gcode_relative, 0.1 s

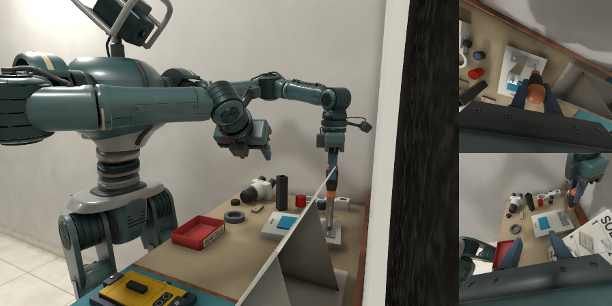R 439 89 294, -19 79 -59, 97 24 1, 54. L 553 312 212, 0 0 -100, 37 -93 0, 29. Base. Camera 793 -459 418, -61 77 -18, 79 62 -2

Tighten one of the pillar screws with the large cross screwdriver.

T2 G91 G1 X-0.2 Y0.7 Z0.6 A0.0 B0.0 C11.1 S1.4
